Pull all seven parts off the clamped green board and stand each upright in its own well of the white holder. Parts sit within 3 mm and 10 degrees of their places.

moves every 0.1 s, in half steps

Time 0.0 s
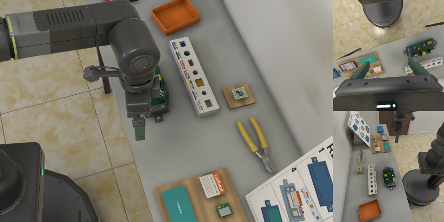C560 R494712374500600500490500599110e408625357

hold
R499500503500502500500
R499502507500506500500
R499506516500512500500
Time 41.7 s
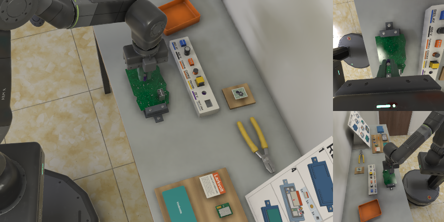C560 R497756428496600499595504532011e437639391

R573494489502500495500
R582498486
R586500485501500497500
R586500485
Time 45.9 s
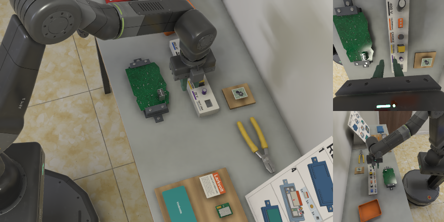C560 R525756421500600500595500532025e454648391

R429498490
R431498491
R440498491500502500500
R449500491
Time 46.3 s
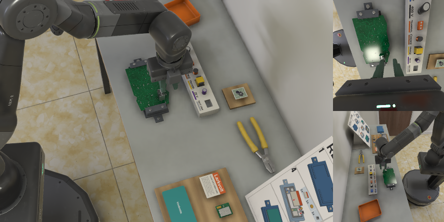C560 R511756419501600500595499531025e444641389

R465506493
R479512497
R490524498
R495532498
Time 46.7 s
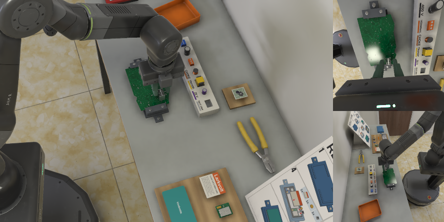C560 R507760418500600500595500531025e443640389

R499528498
R499518498
R499508498
hold
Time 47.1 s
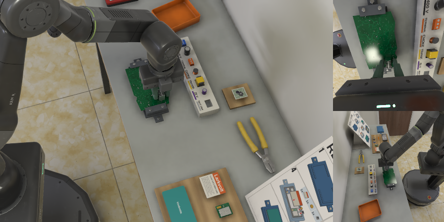C560 R507764418500600500595500531025e445642390

hold
R497498499500500500475
hold
hold
R499498498
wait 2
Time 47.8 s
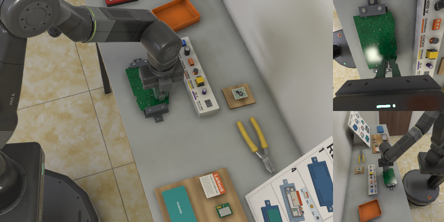C560 R507764419500600500595500531015e445642390

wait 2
R499494498498500505500
R499488498496498511500
R499476498496498511500
R501468497498500510500
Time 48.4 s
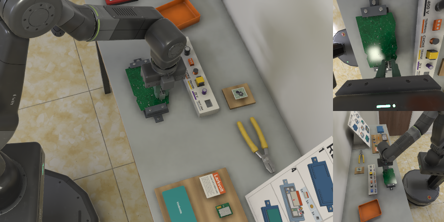C560 R507761419495600498595506532015e446643390

R509480496501500502500
R522486496502500495500
R543492492501500493500
R565496488502500495500
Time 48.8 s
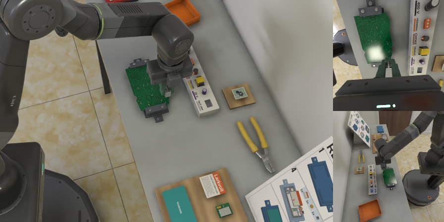C560 R513758418496600499595504532015e447643389

R586500485
R598500481500500496500
R590500483
R573498486501500497500
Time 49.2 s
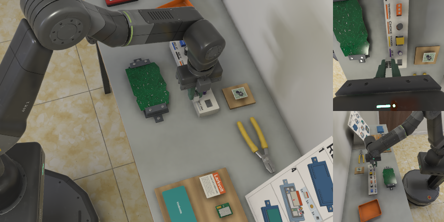C560 R533759415498600499595502532015e459651390

R551496491
R530498494
R512498497
hold
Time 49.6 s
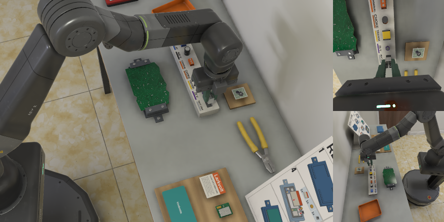C560 R541758414498600499595502532015e464655390

hold
hold
R500504500
R500512500
R499516498
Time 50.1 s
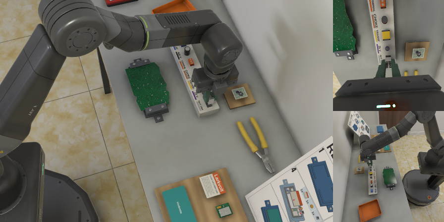C560 R541760414499600499595502532015e465655390

R497518499
R496516497
R497514499
R499510498
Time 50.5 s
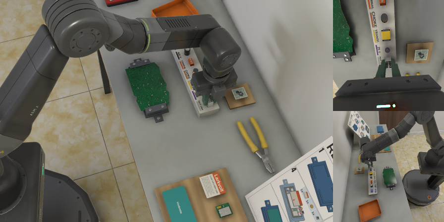C560 R541764414499600499595502532015e466657391

R499506498
R499502498
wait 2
R497498499500500500510
R497498499500500500508
hold
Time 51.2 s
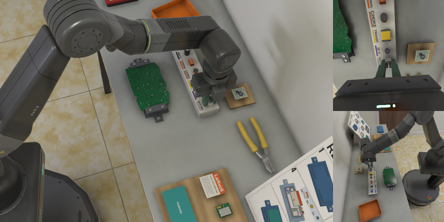C560 R541765414499600499595502532015e466657391

hold
hold
R499498498
hold
hold
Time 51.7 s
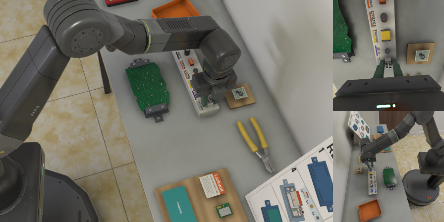C560 R541765414498600499595502532023e466657391

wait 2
R499492498
R499484498
R497472499
R496460497500500500540
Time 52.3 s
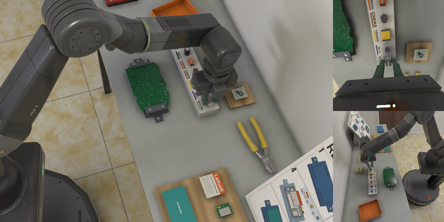C560 R541761414499600499595502532023e465656390

R491446495500500500540
R482436491500500500540
R463432484500500500540
R449434478500500500540
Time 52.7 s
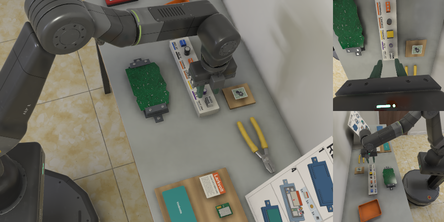C560 R537749412499600499595502532046e458649387

R444442476500500500540
R447454477500500500540
R461468484500500500524
R475480490
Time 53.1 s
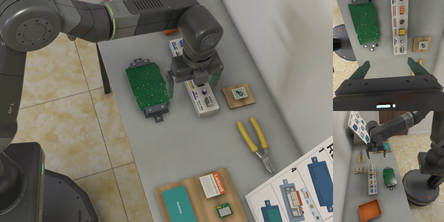C560 R526738407499600499595501532110e447640381

R488490495
hold
hold
hold
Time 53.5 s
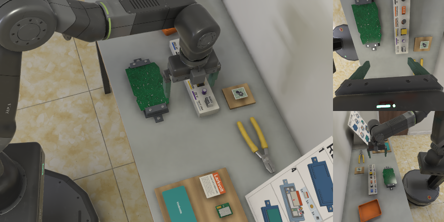C560 R525737407499600499595501532110e446639381

hold
hold
hold
hold
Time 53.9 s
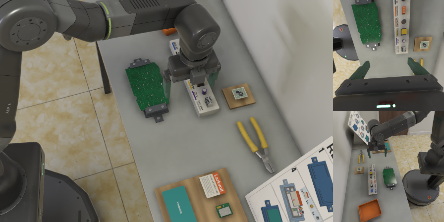C560 R525737407499600499595501532110e446639381

hold
hold
hold
hold
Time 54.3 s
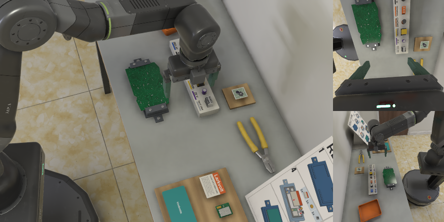C560 R525737407499600499595501532110e446639381

done
